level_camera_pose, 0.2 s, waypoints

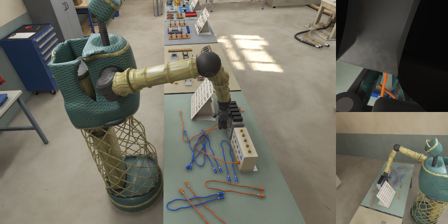R 341 1080 1093, 6 100 -1, 1 -1 -100, 15. Base. Camera 1141, -3 65 76, 100 5 0
R585770523506600499501499400015 B500500500

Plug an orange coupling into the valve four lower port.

R587770523507600499501499400000
